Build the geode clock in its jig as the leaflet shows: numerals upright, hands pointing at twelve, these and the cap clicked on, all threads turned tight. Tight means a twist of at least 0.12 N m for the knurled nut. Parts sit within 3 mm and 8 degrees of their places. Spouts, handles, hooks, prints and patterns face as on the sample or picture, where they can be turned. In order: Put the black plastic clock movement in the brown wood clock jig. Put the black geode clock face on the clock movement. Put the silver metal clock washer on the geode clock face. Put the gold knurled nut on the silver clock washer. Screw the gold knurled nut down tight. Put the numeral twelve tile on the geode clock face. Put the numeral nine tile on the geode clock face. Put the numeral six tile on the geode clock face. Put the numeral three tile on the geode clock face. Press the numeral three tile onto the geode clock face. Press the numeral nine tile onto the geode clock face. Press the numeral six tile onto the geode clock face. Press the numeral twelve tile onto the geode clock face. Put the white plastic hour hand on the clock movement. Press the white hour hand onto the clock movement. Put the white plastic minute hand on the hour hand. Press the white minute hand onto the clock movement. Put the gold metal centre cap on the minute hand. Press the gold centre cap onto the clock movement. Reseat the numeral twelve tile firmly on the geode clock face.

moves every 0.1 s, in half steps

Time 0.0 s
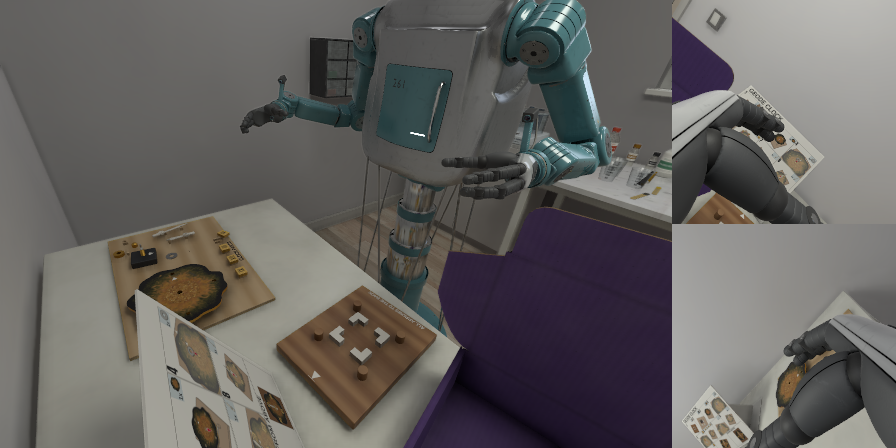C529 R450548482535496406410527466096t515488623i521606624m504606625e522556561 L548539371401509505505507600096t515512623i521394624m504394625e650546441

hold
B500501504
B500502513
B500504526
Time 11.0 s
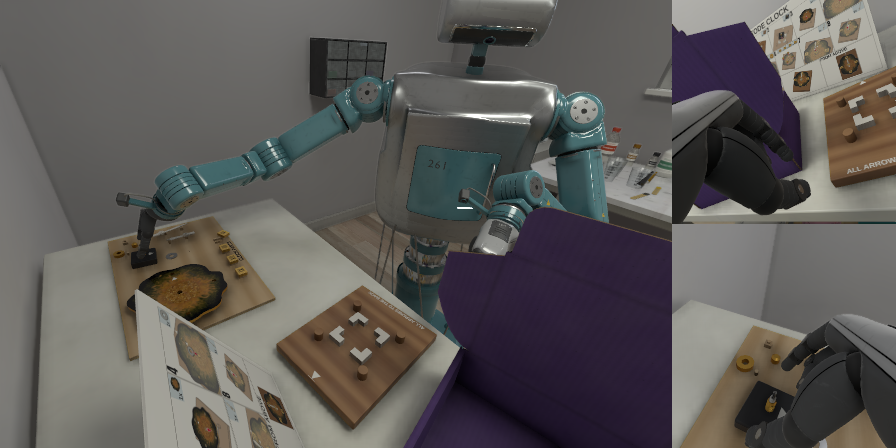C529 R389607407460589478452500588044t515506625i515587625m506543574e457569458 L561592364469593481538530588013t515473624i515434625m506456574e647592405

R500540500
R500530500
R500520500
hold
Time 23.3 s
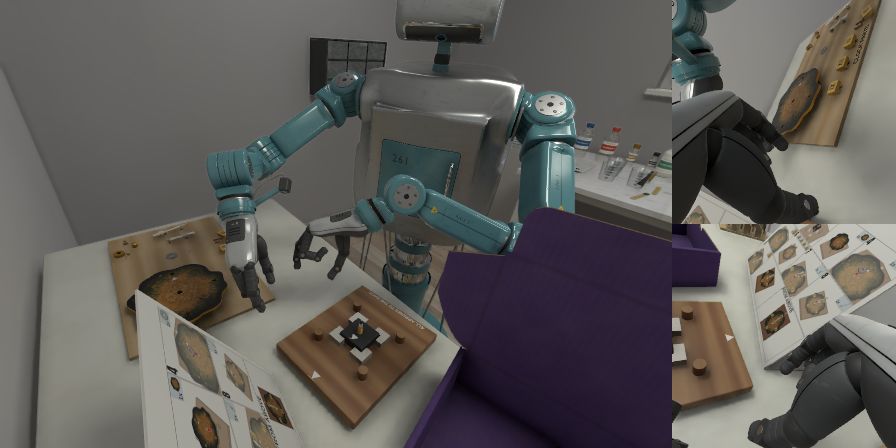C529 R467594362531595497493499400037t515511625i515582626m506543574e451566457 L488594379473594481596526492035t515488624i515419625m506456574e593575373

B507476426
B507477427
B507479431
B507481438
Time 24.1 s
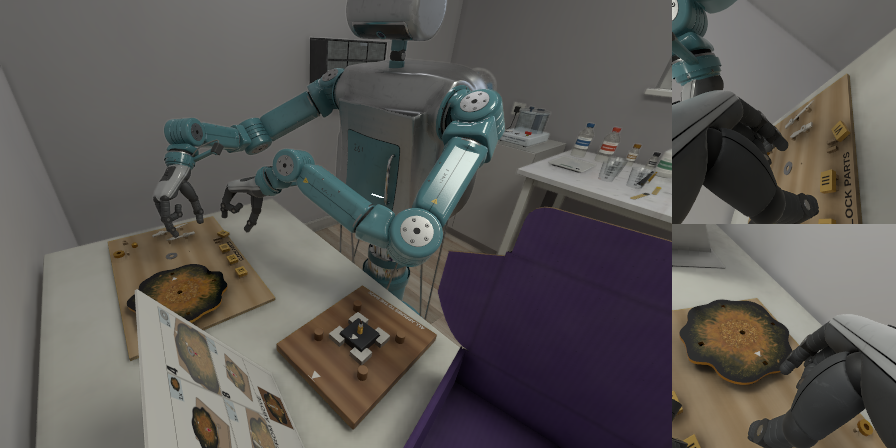C529 R415594413528595486457499410037t515511625i515582626m506543574e435566508 L441594421468594492587526458035t515488624i515419625m506456574e536575377

B501496488
hold
hold
hold
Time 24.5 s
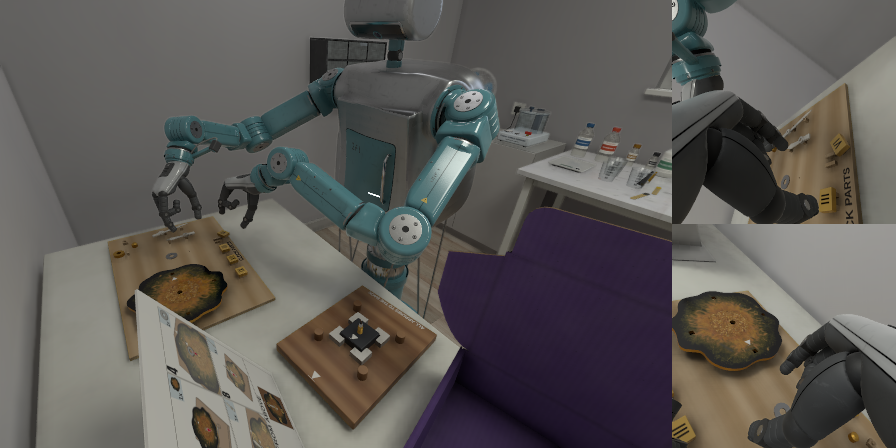C529 R413594416527595486455499411037t515511625i515582626m506543574e435566511 L439594424468594493586526456035t515488624i515419625m506456574e533575378

hold
hold
hold
hold
Le502520518
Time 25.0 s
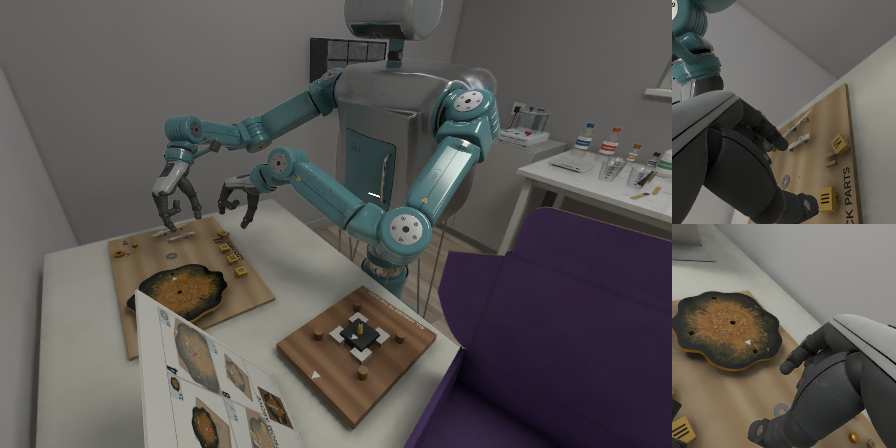C529 R413594416527595486455499411037t515511625i515582626m506543574e434566511 L439594424468594493586526456035t515488624i515419625m506456574e533575378

Le505538537
Le506544546
Le504536543
hold
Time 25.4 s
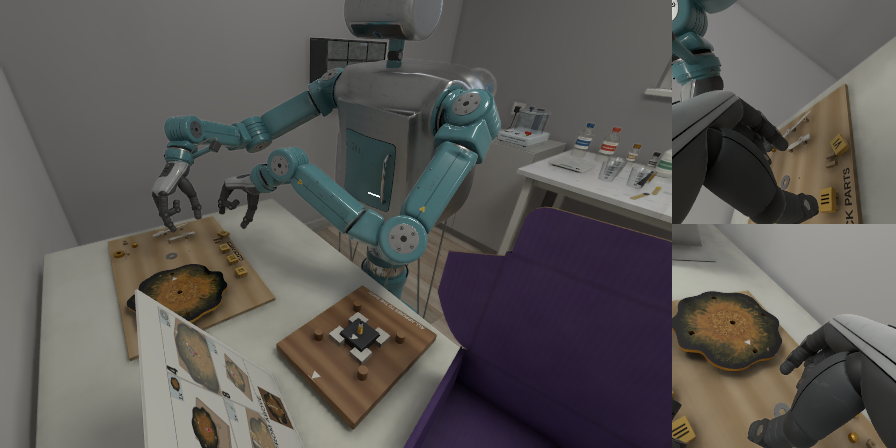C529 R413594416527595486455499411037t515511625i515582626m506543574e434566511 L439594424468594493586526456035t515488624i515419625m506456574e534583386

hold
hold
L499500498
R501500497500502500500t500506500i500494500 L499500491498502501500
R500500493501506502500t500511500i500488500 L500500481497504502500
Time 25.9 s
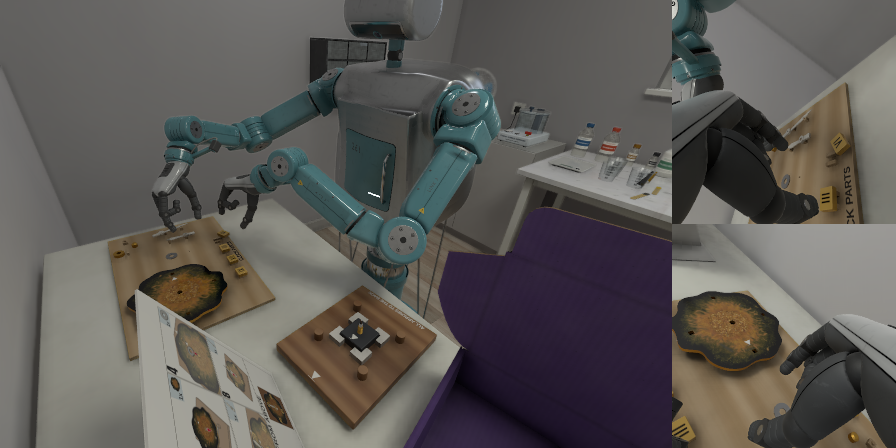C529 R412594416527595485455499411035t515512625i515581626m506543574e435566510 L439594423467594493586526455035t515488624i515419625m506456574e534583387

R499500484502512503500t500511500i500488500 L498500463493508504500
R498500478503518505500t500511500 L496500446490512507500
R498500471504526507500t500503500i500494500 L493500426487518509500
R498500463507532507500t500503500 L491502408483522511500
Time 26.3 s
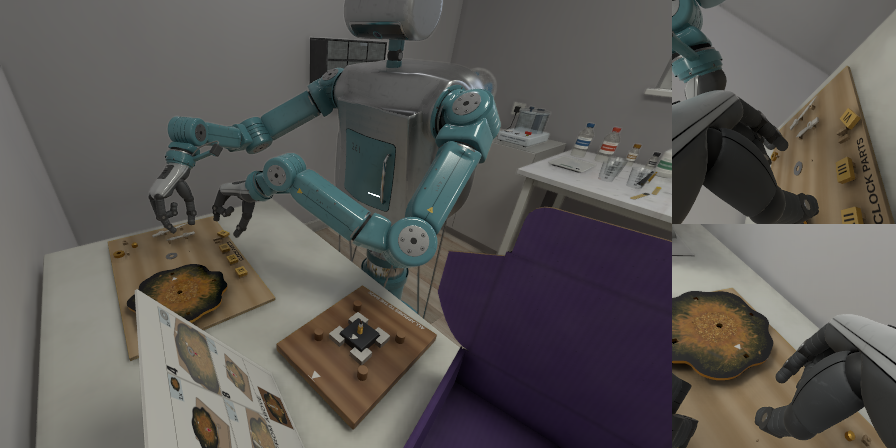C529 R412594412522596485443500418017t515524625i515569626m506543574e435566507 L438594412462592489580526446035t515488624i515419625m506456574e537580380

R495500456508536509500 L491502394481524515500
R496502453508538509500t500506499i500494499m500500499 L490502385481526515500e525470458
R496508457508536509500t500501500i500499500m500501500 L490502382482526516500
R496516464509532506500t500502500 L492502384483526518500
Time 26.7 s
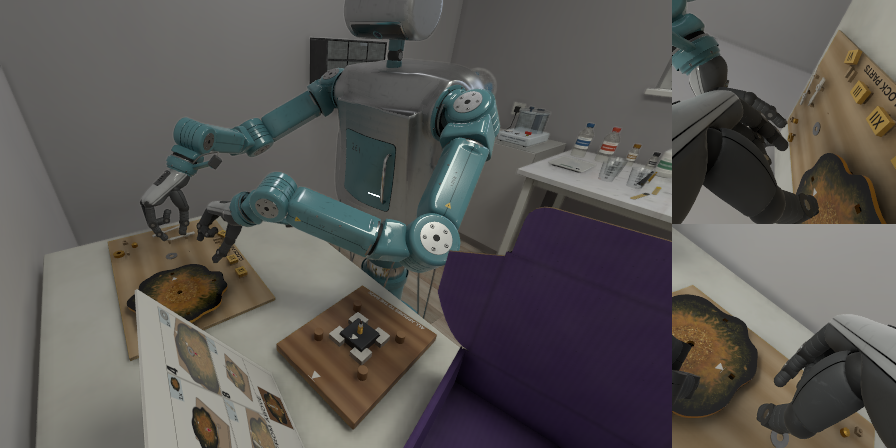C529 R411595402512598486423500436011t515527624i515564625m506543574e438565495 L435594388450586486565526429035t515488624i515419625m506456574e542573371

R497522473508524505500i500502500m500500501 L491500391484526520500
R499524479505516504500 L493504404485524517500
R500528488502510503500 L493510423488518515500
R498524494 L494516442490514511500
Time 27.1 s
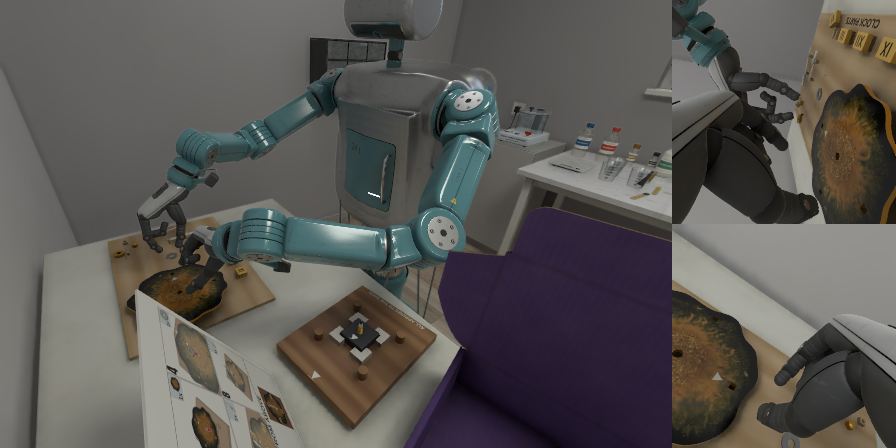C529 R410600398508599488415501447012t515527625i516566625m506544575e442564488 L433595367438577487549526417035t515488624i515419625m506456574e541570368

R499520498500502500500 L495524463493510507500
R500512500 L499526479
R502506499 L499524491499502503500
L501518497
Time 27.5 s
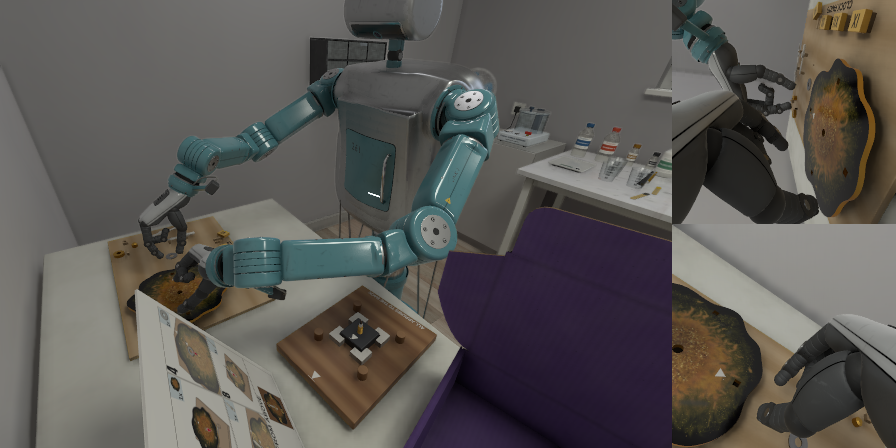C529 R410603398508599488415501448012t515527625i516566625m506544575e443566487 L433600362434574488544525414035t515488624i515419625m506456574e538570370

R500500500
L500502500
hold
hold
R500506500 L500506500
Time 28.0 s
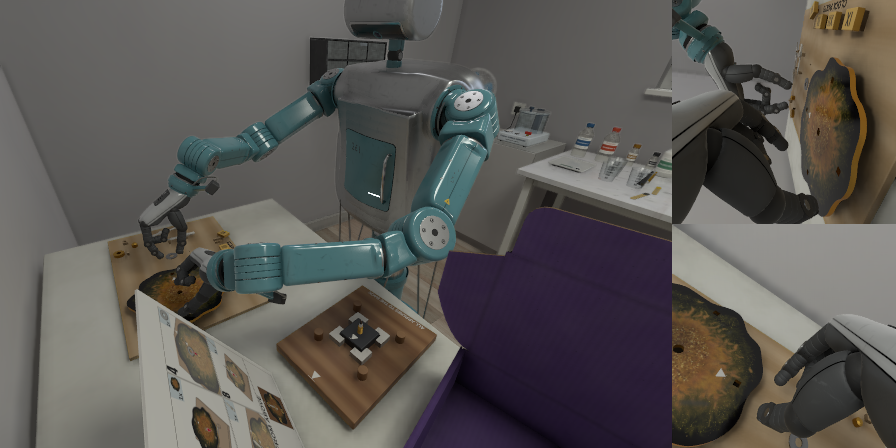C529 R410603398508599488415501447012t515527625i516566625m506544575e443566487 L433601362434574488544525414035t515488624i515419625m506456574e538570370

R502514499 L500514500499500498500
R504522500 L502524499
R504528500 L502528499
R502532499 L502532499500498500500
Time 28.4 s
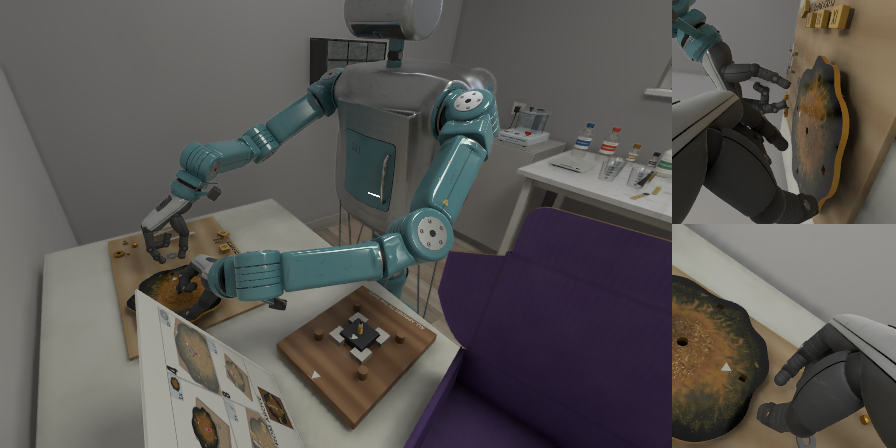C529 R411607397508599488415501447012t515527625i516566625m506544575e444567487 L433605361435575488544524414035t515488624i515419625m506456574e538571372

R500530500 L500530500
R500520500 L500522500
R500514500 L500514500
R502506496 L499506503
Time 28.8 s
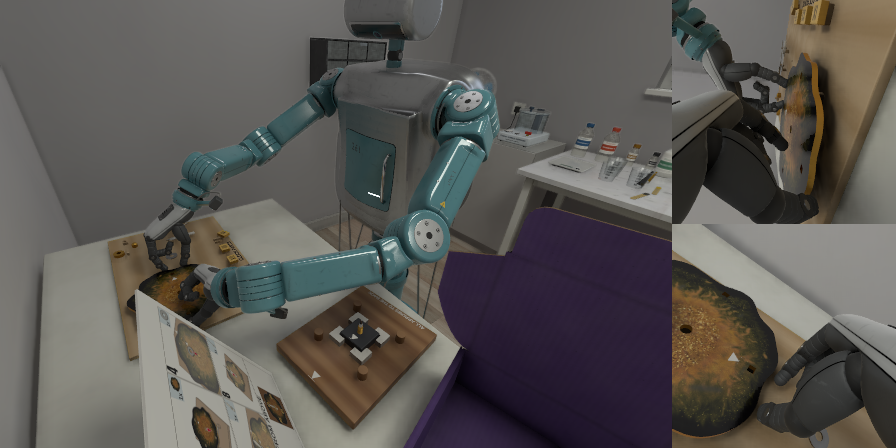C529 R411612397508599488415501447012t515527625i516566625m506544575e445569487 L433610361435575487545524414035t515488624i515419625m506456574e537573373

R504502495 L499502506
R505500492 L495500508
R505500492 L494500509
R505498492 L495500508
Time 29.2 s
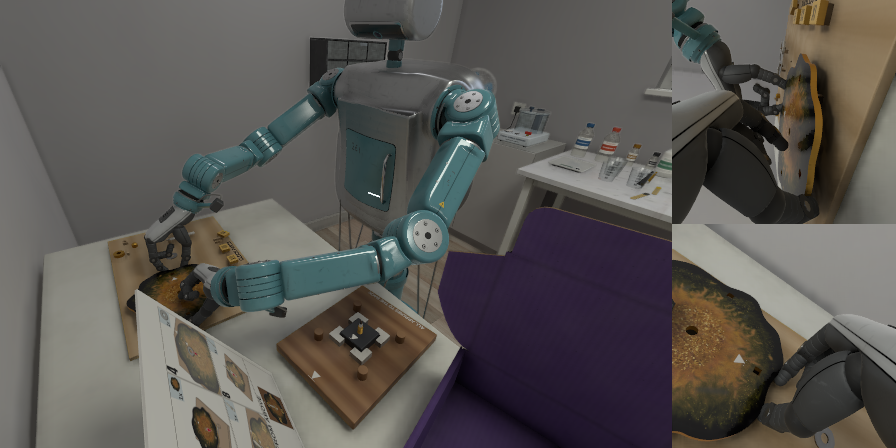C529 R411612396508599488415501448012t515527625i516566625m506544575e446569486 L432610363435575487545524414037t515490624i515419625m506456574e537573374

R505498492500498500500 L497500507
Lt501496500
Ri499501500 Lt501494500
hold
Lt502492500
Rt502500500 L498498504t502491500
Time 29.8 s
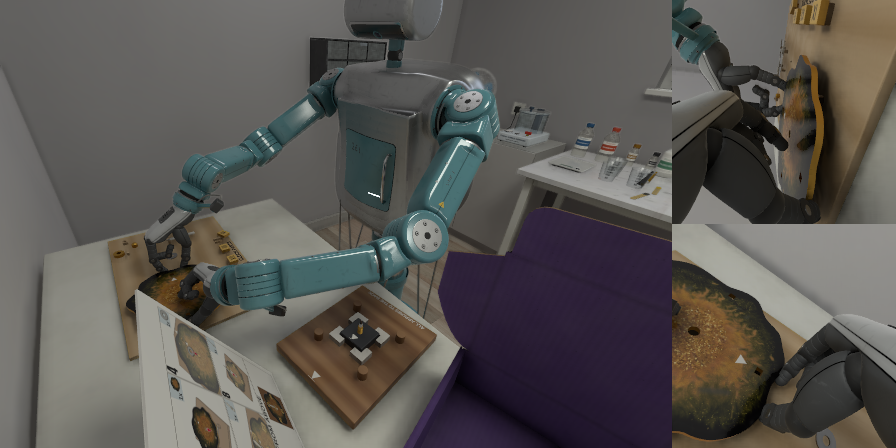C529 R412612395508599489415501447012t514528624i515566625m506544575e446568485 L432610363435575487545524414039t514492624i515419625m506456574e537573374

R503490498 L499492506t502491500
R503480498 L499480506t502490500
R502464496t503499500 L499466506t501489500
R503454498500498500500 L501454509500498500500
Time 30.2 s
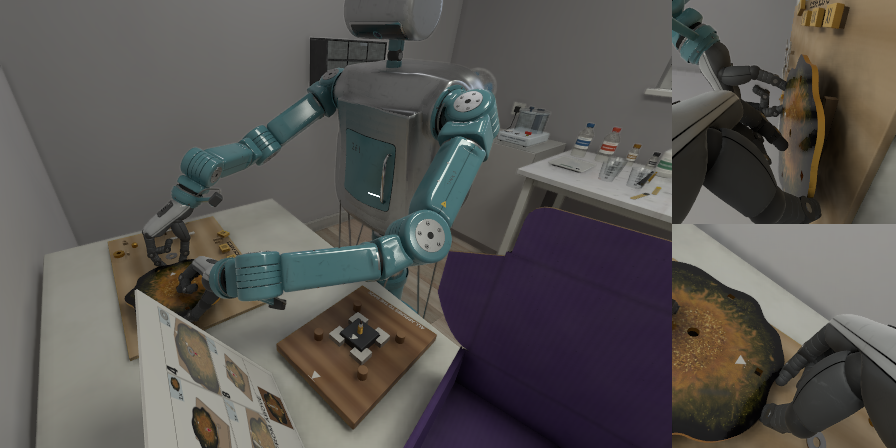C529 R411607396508599489415501447012t514527624i515566625m506544575e445567486 L432606363435575486546524414038t516490624i515419625m506456574e538572373

R507446503498492501500i500501501e480480510 L506448517500494500500t501489500
R507446510497484499500 L514446529500488500500t501489500
R507454515499478498500t504500500 L523454542500480500500t501488500
R509464521499472498500i501500500 L531466556503474501500
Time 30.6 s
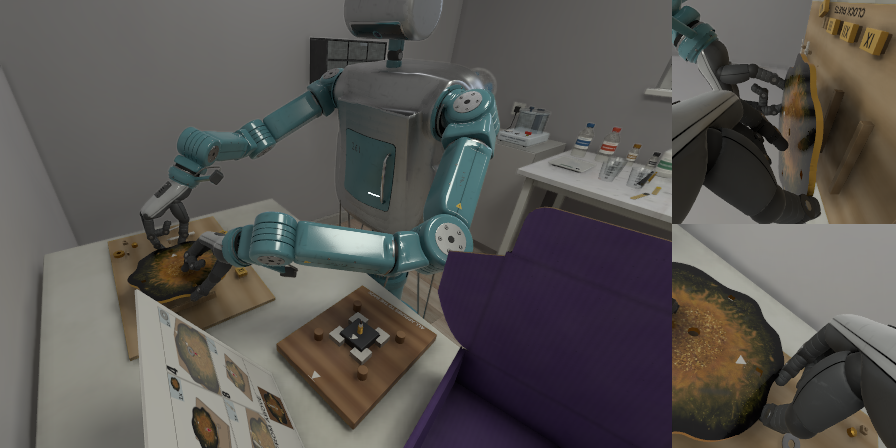C529 R412598399509599490422500437012t514528624i515567626m506543575e441564489 L436596369438575478556523420037t516489625i515419625m506456574e546573368

R512478526499464498500t504499500 L538482570503468501500t500488499
R514490529499460498500i501500499 L542492583501464502500
R518496529500458500500t504499500 L542494587499462503500
R522498526499456498500t505499501 L541494585502460503500
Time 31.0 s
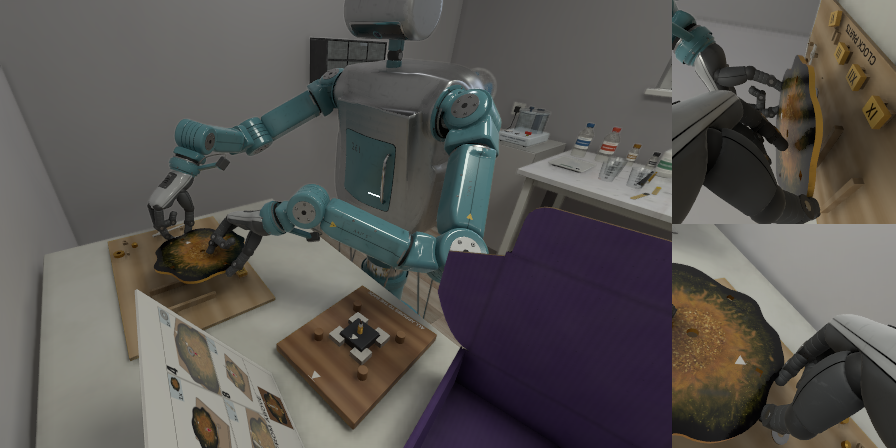C529 R414596406511599493442500418013t514527624i515566625m506543575e437565498 L446595384446575462575522438037t515490625i515419625m506456574e556580371

R524498525499456498500 L538494585502458503500
R525498524499456498500t502502500i500498500m500500499 L537496586501456502500t501486498
R528498525499456498500t502508498i501493498m500500497 L535494584499456503500
R531498523499458498500t502511498i501490498 L534494583499458503500
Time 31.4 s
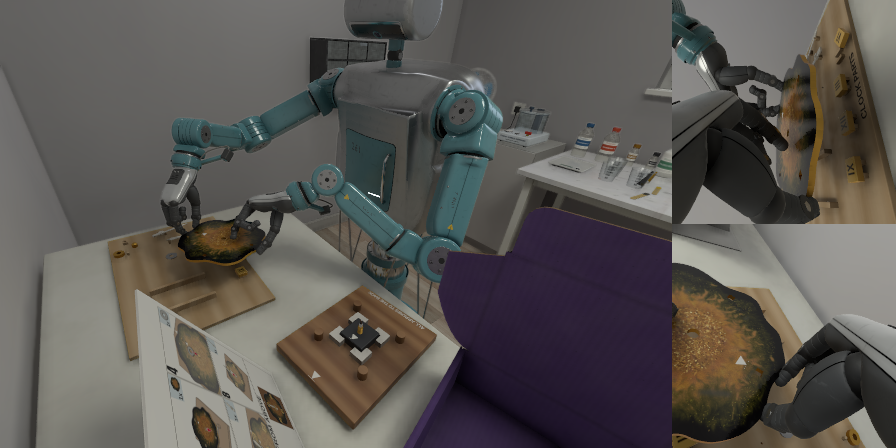C529 R418596412513599496470500405009t514530624i515564624m506544573e435565504 L455595401460575447590523464036t515489624i515419625m506456574e555594390

R533500522499460498500t502507498i501493498m500500497 L531494580501460502500t501486499e472532585
R532500520499462498500t502502500i501497500m500500497 L526496574501462502500e466518569
R530500516501466497500t501498500i500501500m500500497 L520496561499470503500
R528498513501472497500t501497501m500500497 L514498548498476501500t501485499
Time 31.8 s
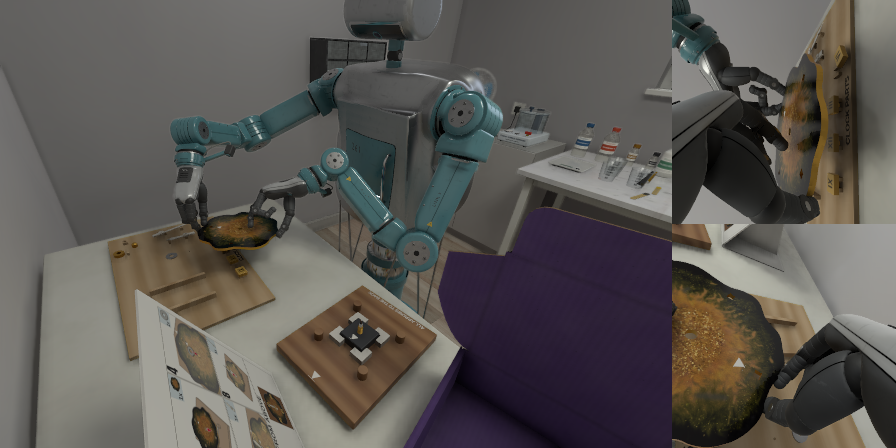C529 R423596416514599500494500400004t515534623i515562624m506544569e434565508 L461594415473575439596524487036t515489624i515419625m506456574e550600406

R522498508500480500500t501496501i500502500 L509496532500484500500
R518500505500488500500m500500499 L504496521500490500500t500485499
Rt501496501i500502501m500500501
Rt501496501m500500502 L497498502499498503500
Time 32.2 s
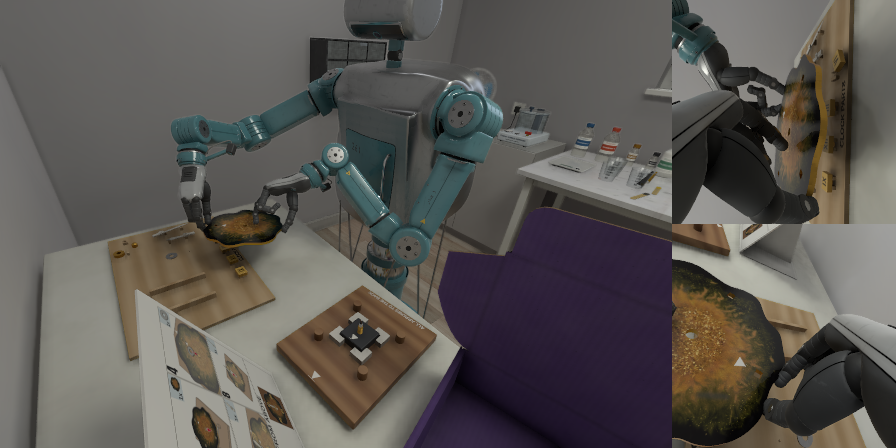C529 R424596417513599500500500400006t514533623i515564625m506544568e434565508 L463594418478575437597524494036t515488624i515419625m506456574e548601412

Rm500500503
Rt501496501
Rm500500502 B500500501
Ri500501500m500500502 B500500507
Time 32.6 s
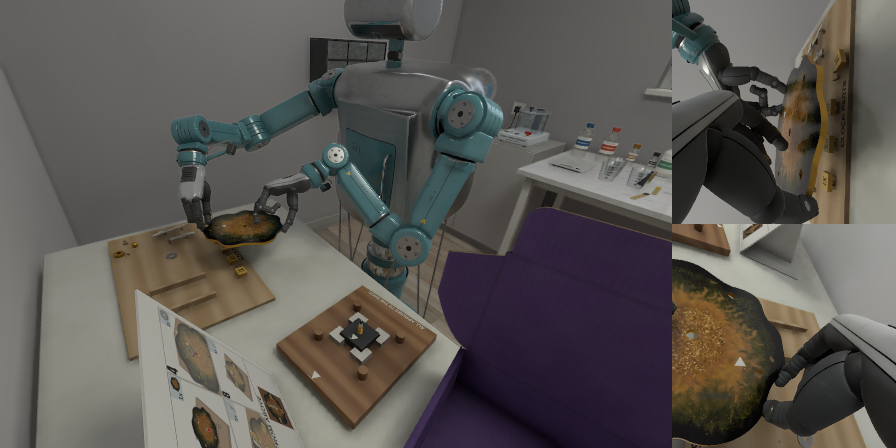C529 R424596417513599500501500400007t514532624i515565625m507543571e434565508 L463594418478575437597524494036t515488624i515419625m506456574e548601412

Lt501485498 B500500517
B500500529
B500500541
B500500551
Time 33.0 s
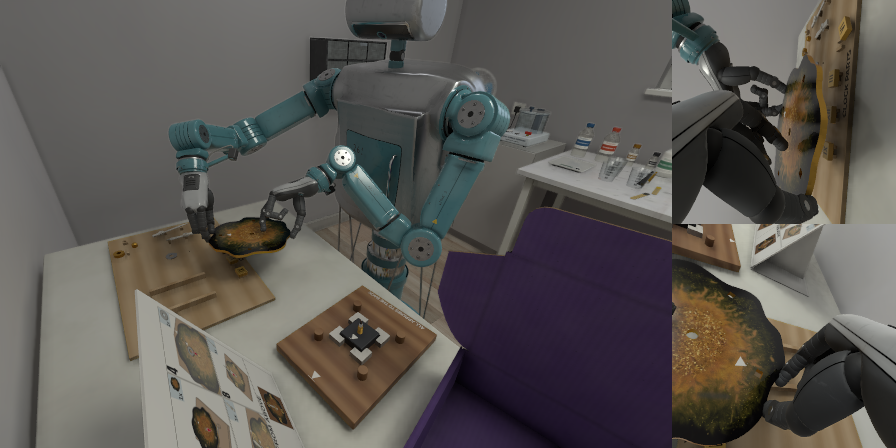C529 R432596404513599502511500401008t513532624i515565625m507543572e432565498 L471594409484575435597524504035t515488624i515419625m506456574e555601412

B500500560
Lt502485499 B500499567
B500499571
B500500574
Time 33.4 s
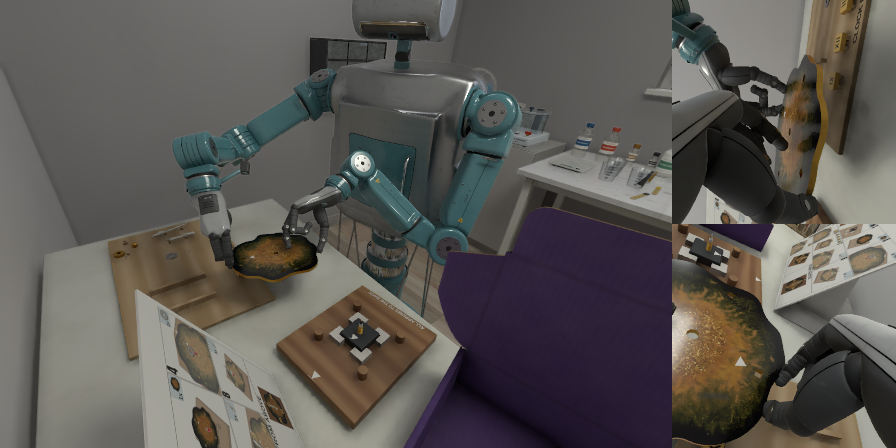C529 R451596381512599505531500405008t513532624i515565625m507543572e432565474 L488594394498575434594524524035t515488624i515419625m506456574e569601415

B500500575
B500499573
B500499569
B500500564
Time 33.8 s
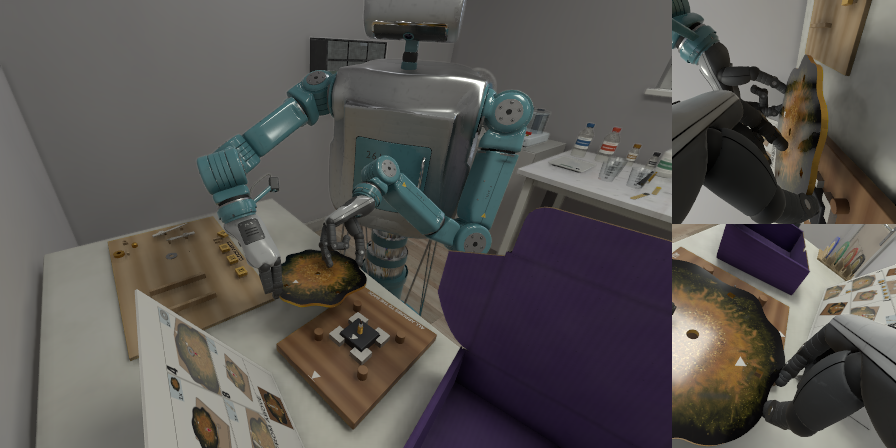C529 R477596362511599507552501414008t513532624i515565625m507543572e438565448 L510594383513575435586524545035t515488624i515419625m506456574e584601421

B500500557
B500500549
B500500538
B500500527
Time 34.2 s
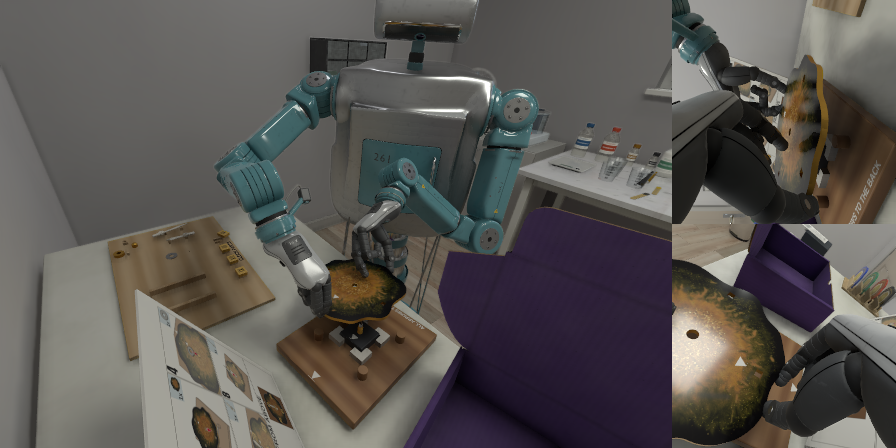C529 R495596353510599509563501422008t513532624i515565625m507543572e445565431 L525594378522575437579524556035t515488624i515419625m506456574e594601427

Lt501486498 B500499515
hold
hold
hold
